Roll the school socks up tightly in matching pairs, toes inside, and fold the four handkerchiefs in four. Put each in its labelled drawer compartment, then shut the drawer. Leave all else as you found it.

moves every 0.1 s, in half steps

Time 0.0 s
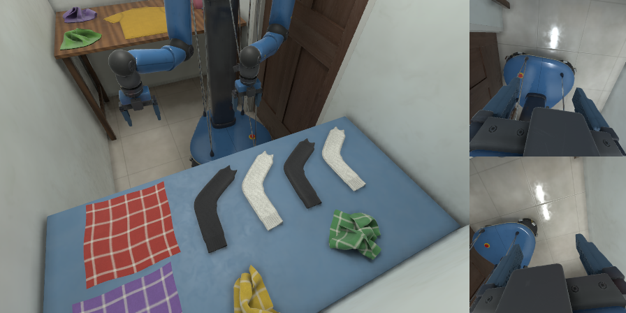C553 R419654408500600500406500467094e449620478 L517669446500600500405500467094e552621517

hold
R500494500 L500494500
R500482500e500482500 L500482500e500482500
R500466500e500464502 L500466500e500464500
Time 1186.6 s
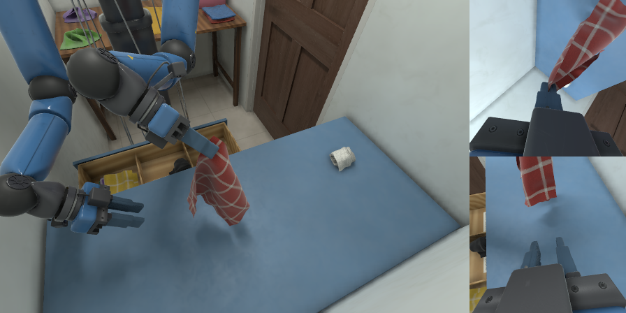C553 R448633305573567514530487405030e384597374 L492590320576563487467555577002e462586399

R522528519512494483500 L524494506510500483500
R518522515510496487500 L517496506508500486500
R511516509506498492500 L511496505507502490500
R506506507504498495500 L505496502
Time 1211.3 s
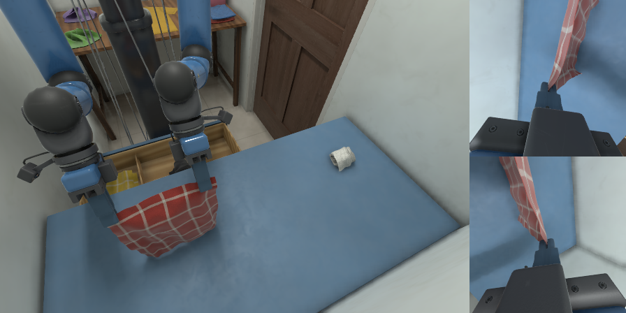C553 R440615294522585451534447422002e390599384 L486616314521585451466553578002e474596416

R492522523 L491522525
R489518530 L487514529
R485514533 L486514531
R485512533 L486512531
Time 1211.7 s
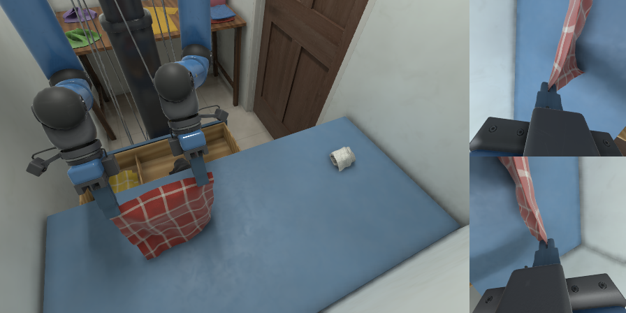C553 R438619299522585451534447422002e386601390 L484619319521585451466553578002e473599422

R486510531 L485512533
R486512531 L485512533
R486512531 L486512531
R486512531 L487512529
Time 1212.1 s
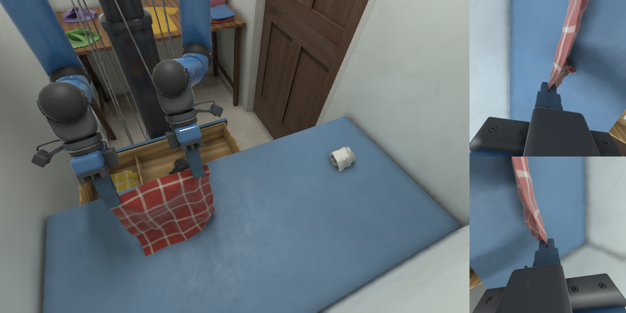C553 R435622306522584451534446423002e382603397 L480622326521584451466554577002e472601429

R487514529 L487514529502500501500
R488516527502500501500 L487516529
R488518527 L488520527502500501500
R488520527502500501500 L488520527504500502500
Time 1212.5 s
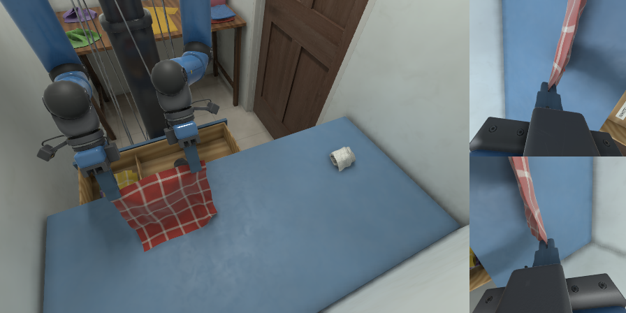C553 R432626313522585452534447422002e378604403 L477626333521585452466552578002e472602436

R488522527504500502500 L488520527
R488524527 L488522527504500502500
R488524526502500501500 L488524526
R489522524504500502500 L488524526504498502500
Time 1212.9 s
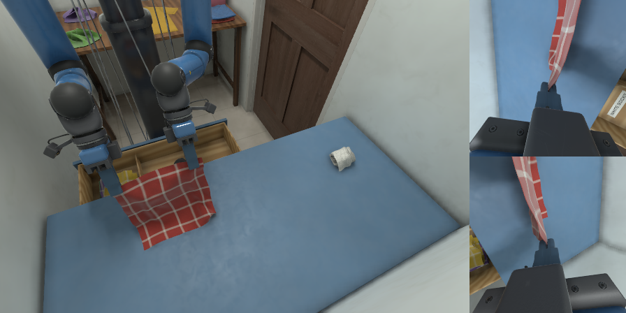C553 R429631319521586454534450421002e375604409 L475631339520586454466550579002e472603442

R489524524 L489524524504498502500
R491526525504500502500 L489526524505500502500
R491528525505500502500 L489528524505500502500
R490526522505500502500 L490528522505500502500
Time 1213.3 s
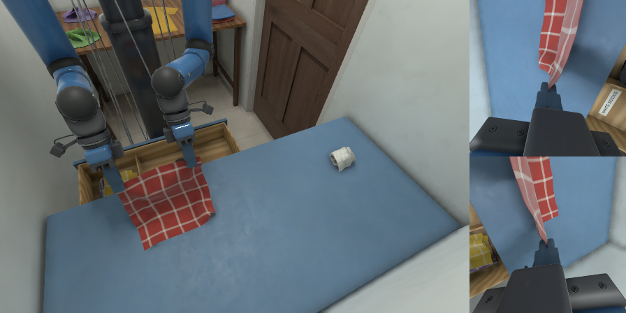C553 R427637324519588457535453419002e372604413 L472637345519588457465547581002e473604446

R489528524505500502500 L490528522505500502500
R489528524505500502500 L490526522505500502500
R490526522505500502500 L489526524505500502500
R490528522505500502500 L491528525505500502500
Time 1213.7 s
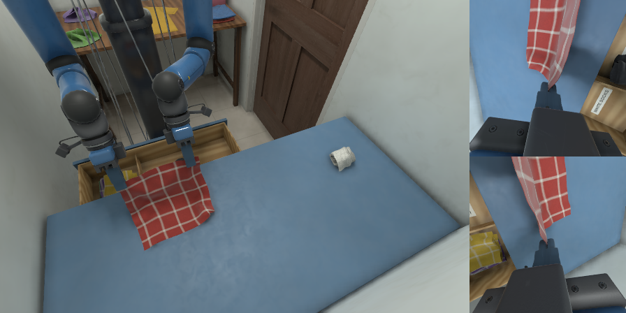C553 R425642329518590461535457417002e369603417 L470642349518590460464543583002e473604450

R490528522505500502500 L492528523507500503500
R490528522507500503500 L490528522507500503500
R490528522507500503500 L490528522507500503500
R490526522507500503500 L490528522507500503500
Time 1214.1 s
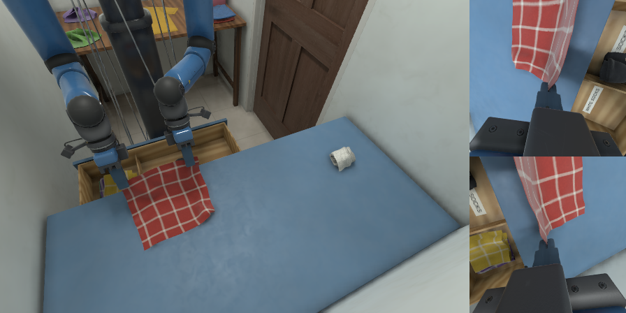C553 R423649334516592465536462415002e367603419 L469649354516592465463538585002e473604453

R490524522507500503500 L490526522509500504500
R490522522509498504500 L491522520509500504500
R494518517507498503500 L493516515507500503500
R495512511505500502500 L495512511
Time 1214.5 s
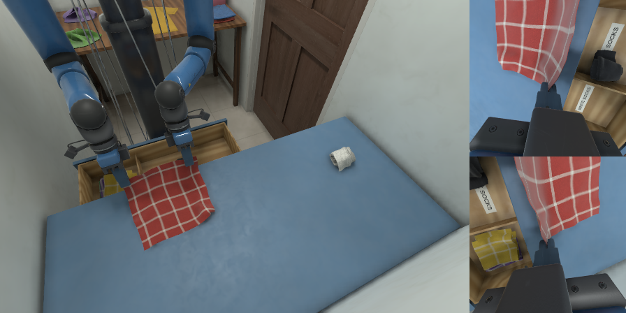C553 R421654339513595471538468413002e366603420 L467654358513595471462532587002e474604454

L497506507
L498500504502500501500
L500498500
hold
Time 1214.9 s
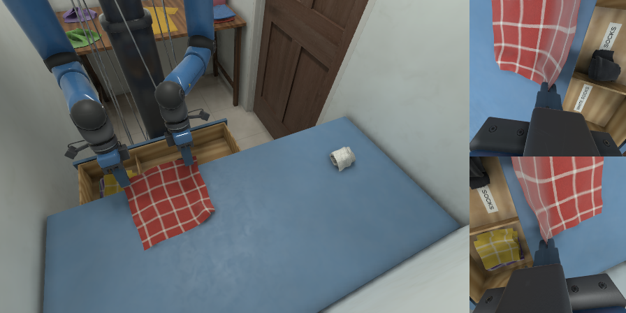C553 R420655339513595472538469413002e366603420 L466654359513595472462531587002e474604454

hold
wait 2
R498500504 L497500503
R494500508 L494500508
R491500511 L491500511
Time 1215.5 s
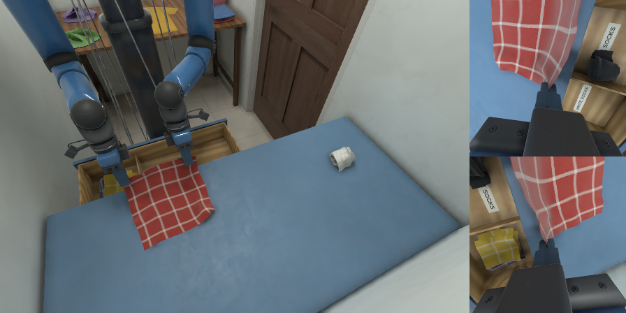C553 R420655340513595472538469413002e366603421 L466655360513595472462531587002e474604454

R487500514 L487500514
R485500518 L484500515
R485500518499500502500 L484500517
R484500517 L483500519
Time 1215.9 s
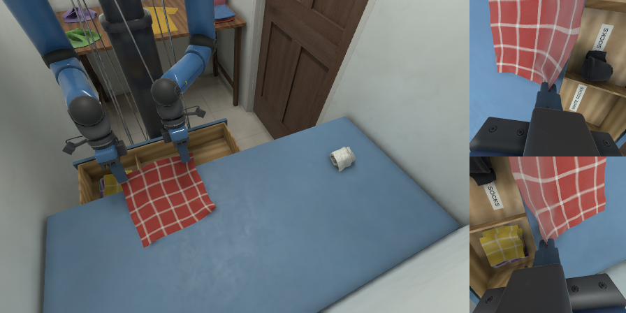C553 R417655343513595472538469413002e363602425 L463655362513595472462531587002e475604457

R483500519 L485502519
R485500518 L486502516
R486502516 L487500514499500502500
R491500511 L489500510
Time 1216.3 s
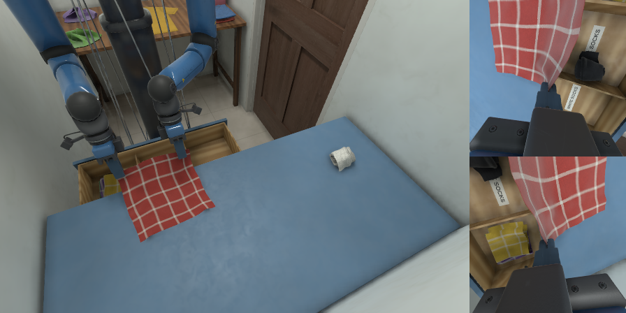C553 R414655347512595471538469413002e360600429 L459655367513595471462531587002e476604460

R494500508 L492500507
R496500505 L496500505
hold
hold
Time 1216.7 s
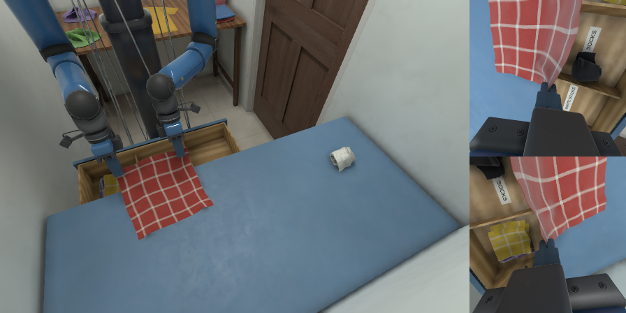C553 R413655348512595471538469413002e360600431 L458655368512595471462531587002e476604460

hold
R502500495502498501500 L502500496502498501500
R507498490504498502500 L502498495504496502500
R509496484505496502500 L504496491505496502500
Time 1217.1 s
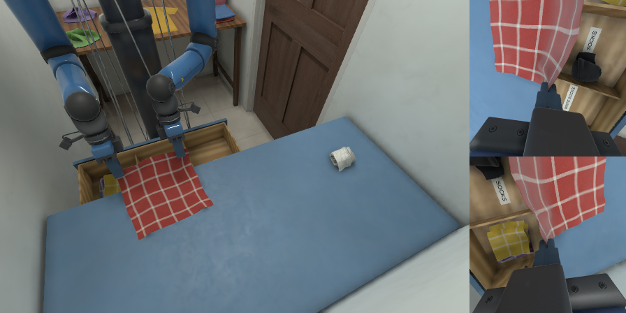C553 R414655347512596473539471413002e361601429 L458655367512596473460529587002e476604459

R511496481507494503500 L506496487507496503500
R513494475506494505500 L507496485507494503500
R514492473508494506500 L507494484507492503500
R514492473509494504500 L508494482507494503500
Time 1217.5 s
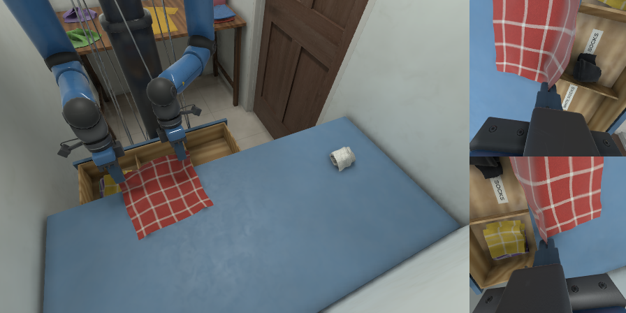C553 R416654342510597478544476413002e367603421 L460654364511597478456524586002e474604454

R513492475507494503500 L511492481509494504500
R513490475507496503500 L512490479507496503500
R514490473507498503500 L513490477507498503500
R515488472507500503500 L512490474507500503500
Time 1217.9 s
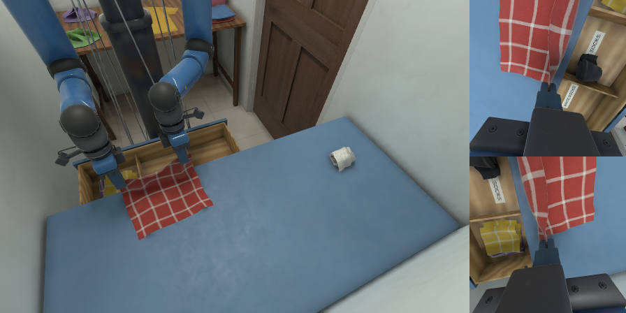C553 R420651335508599485547483413002e372604413 L463652358508599485453517587002e472604446

R514490473506500505500 L514490473507500503500
R514490473506500505500 L514490473507500503500
R514492473507500503500 L514492473507500503500
R512496473507500503500 L512496473507500503500
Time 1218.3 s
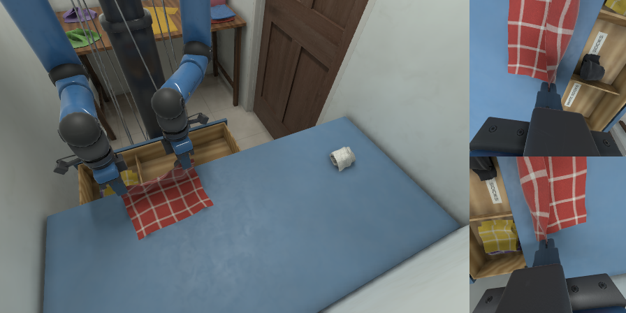C553 R422650330505599490547488413002e378604403 L465650353506599490453512587002e472603438

R512500474507500503500 L512500473506500505500
R512504473508500506500 L512504473506500505500
R512508473508500506500 L512508474509500504500
R512512473509500504500 L512512474509500504500
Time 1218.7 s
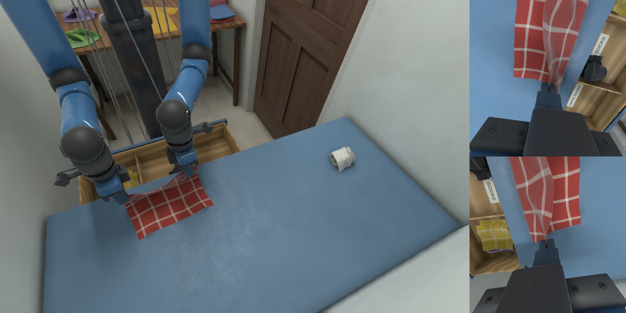C553 R425651324502600496547496412002e383602394 L468651347503600496453505588002e472601429

R510514474509500504500 L510514474508500506500
R509514475507500503500 L509514475508500506500
R510516478506500505500 L510514478507500503500
R509518480506500505500 L509518480507500503500
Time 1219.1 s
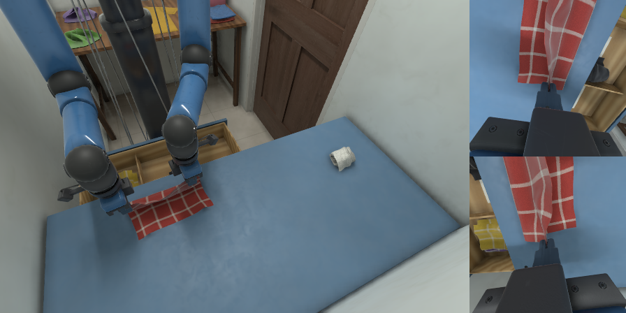C553 R427655317498600503547504412002e388600386 L470655341499600503453497588002e473598420

R509520480507500503500 L508520482506500505500
R507522479507500503500 L509522480506500505500
R507524479507500503500 L508522482507500503500
R508524482507500503500 L506522483507500503500
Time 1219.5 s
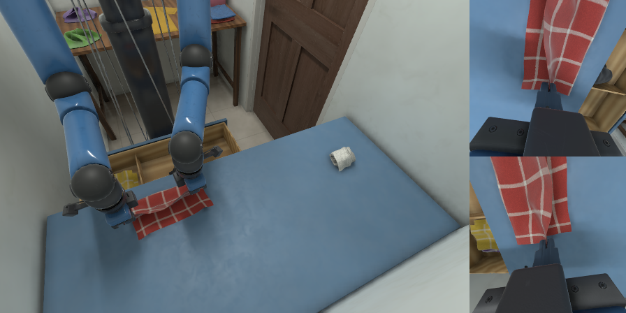C553 R429660313495599509547510412002e392597378 L472660337496599509453490588002e474595412

R507524484506500505500 L506524483507500503500
R507524485508500506500 L507524485506500505500
R507526485507500503500 L506524487506500505500
R506524487507500503500 L506524487507500503500
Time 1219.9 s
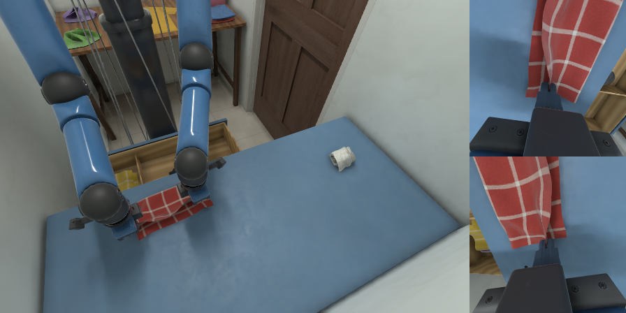C553 R431666310492599515547517413002e397592370 L473666333492599515453483587002e475590404

R504522491507500503500 L505522489507500503500
R503516493505500502500 L503516493505500502500
R502510495 L502510495504500502500
R501504498 L501504498
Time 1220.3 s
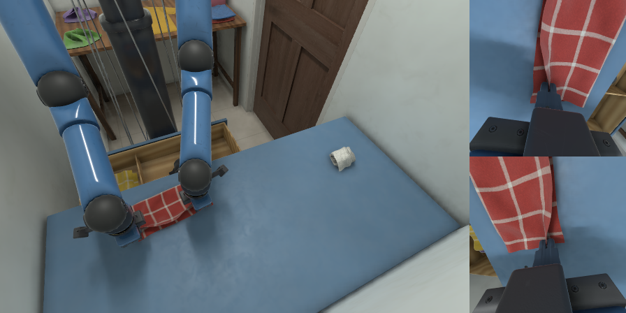C553 R431670308490598518547521414002e400588364 L474670332491598519454479586002e476584396

hold
R499500502
hold
R500500500502500501510 L500500500500500500510
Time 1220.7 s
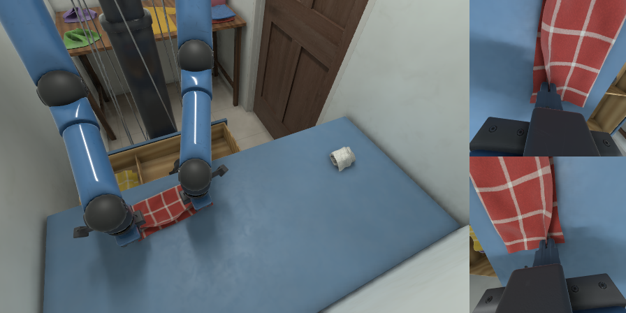C553 R431670308490598518547521414002e400588364 L474670332491598518454479586002e476584396

R500500500502500501506 L499500502500500500506
R499500502500500500515 L498500504500500500514
L498500505
R498498504500500500518 L498498505502500501525
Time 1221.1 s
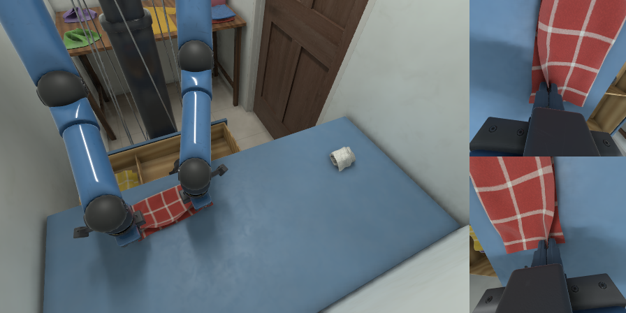C553 R431670308490598519546521414006e400588364 L474670333491598518454479586008e476585397

hold
hold
R500498500
R500498500500500500511 L500498500500500500511
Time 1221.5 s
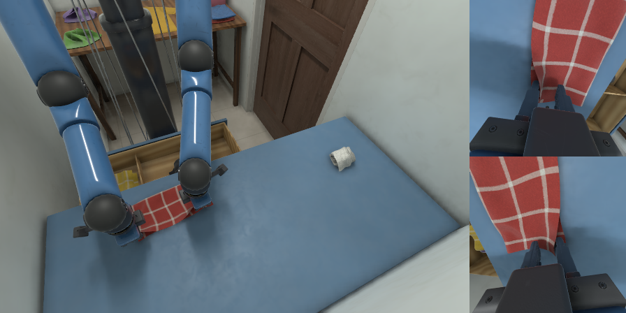C553 R431670308490598519546521414037e400588364 L474670333490598519454479586037e476585397

R500498500
R500496500500500500506 L499496502498500499505
hold
hold
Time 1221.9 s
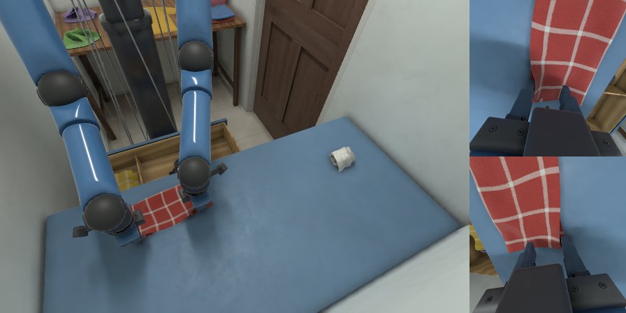C553 R431669308490598519546521414047e400588364 L474669333491598518454480586046e476586398

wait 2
R500494500 L501494498
R501488498 L502488496
R502482496 L502482495
R502478496 L502478495
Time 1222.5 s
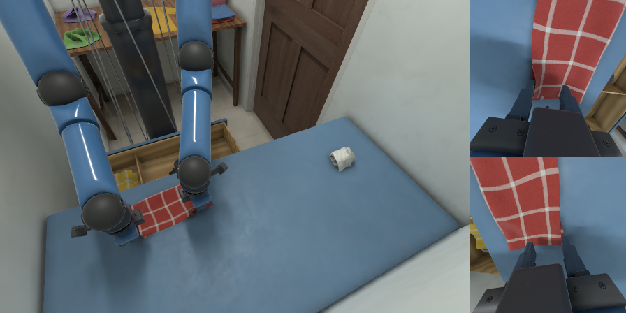C553 R431667308490598519546521414047e399589364 L474667332491598518454480586046e476586398

R502476496 L502476495
R502472496497500501500 L502474495
R502472496495500498500 L502474495498500499500
R501472498491500496500 L502472496493500497500
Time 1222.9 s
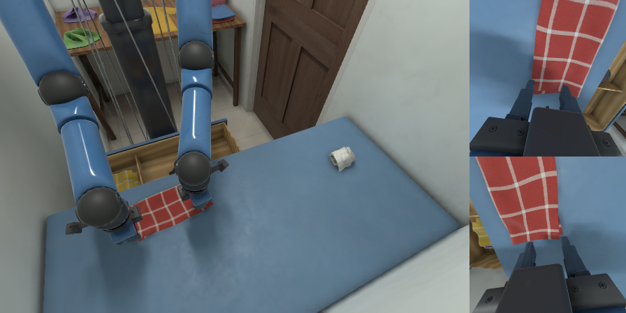C553 R432661307491598516547519414047e399590366 L475661330491598517454480586046e476586398

R501472498487500494500 L501472498487500494500
R503472499486500492500 L501472498484500493500
R502474496484500491500 L502474496484500491500
R502478496486500492500 L502478496486500492500
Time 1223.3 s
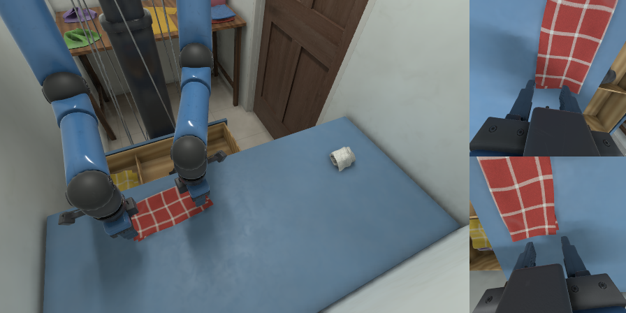C553 R432655306496600506547507412047e395594373 L475655330496600506453493588046e475591406

R502484496489502495500 L502482496489500495500
R501488498493502497500 L501488498493500497500
R500494500 L500494500
R500498500 L500498500
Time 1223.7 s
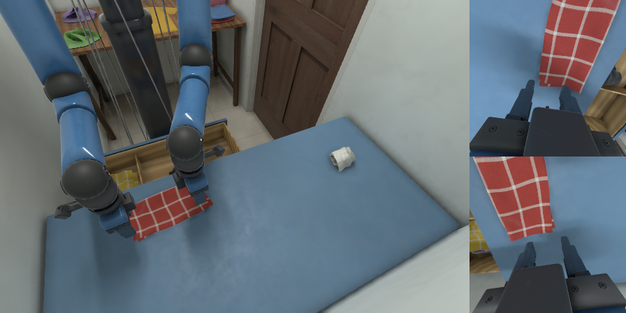C553 R432652306499600500547500412047e393596376 L475652329499600500453499588046e474593409

hold
hold
R504498502500504500500 L507498503498500499500
R508496506500510500500 L516496509496502498505
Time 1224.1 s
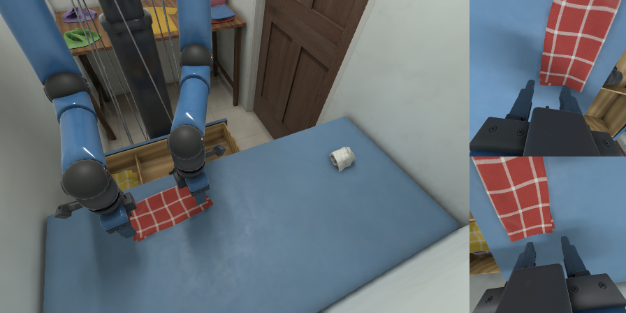C553 R433652306499600500545500410047e394596376 L476652330500600499453500588046e474593409

R513494510500518500500 L525494513496504498500
R517494512500524500500 L530492516496504498509
R520496514500528500500 L534490517496506498500
R521496516500532500503 L537490519495506496513
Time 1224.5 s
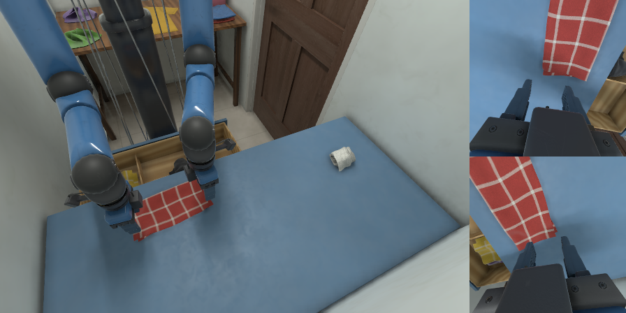C553 R437651309499600500526500404047e395596376 L483650333501600496457504590059e476596414

R523496517500532500500 L539490520495506496500
R523496517500532500500 L538490522495506498503
R524496520500532500500 L539490520495506498500
R524498520500532500500 L537490519495508498504
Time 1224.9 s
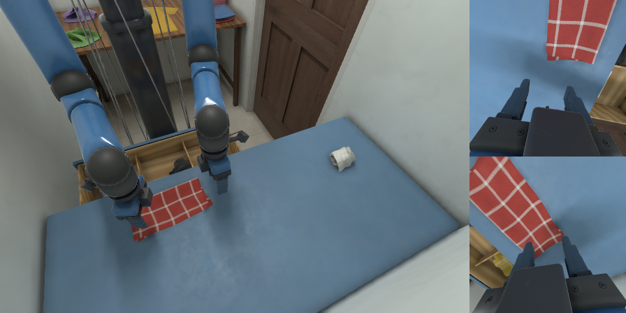C553 R442650313499600500501500400050e396596378 L492648337503600492461509592066e478598420

R527500519500530500500 L536490516495508498500
R527500519501530498500 L537490519495506496504
R528498521501532498500 L536490516495506496500
R528498521500532500503 L534492517495506498503
